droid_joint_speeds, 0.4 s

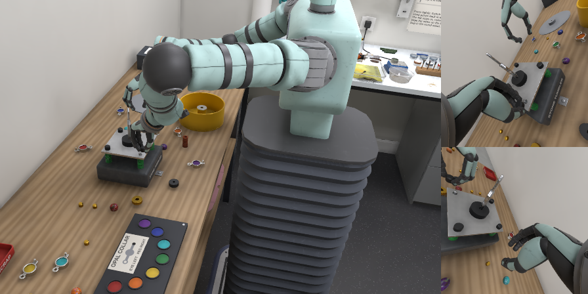R joints 47 27 -44 93 61 -82 46, 514 -37 158, 0 0 -100, 82 57 0, 25, tips 13 21 104, 20 57 105, 5 58 105. L joints 90 59 -118 118 34 -43 106, 435 157 136, 0 0 -100, -90 44 0, 8, tips 13 -29 104, 20 -51 105, 5 -48 105. Torso joints 342. Base. Camera 99 1081 822, 10 -82 -57, -98 -17 7

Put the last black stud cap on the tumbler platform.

[0.00, 0.00, 0.00, 0.00, 0.00, 0.00, 0.00, 0.69, 0.000, 0.000, 0.000, 0.000, 0.000, 0.000, 0.000, 0.000, 0.000, 0.00, -0.15, -0.03, -0.17, -0.02, 0.06, 0.05, 1.00, 0.000, 0.000, 0.000, 0.000, 0.000, 0.000, 0.000, 0.000, 0.000, 0.001, 0.000, 0.000, 0.000]
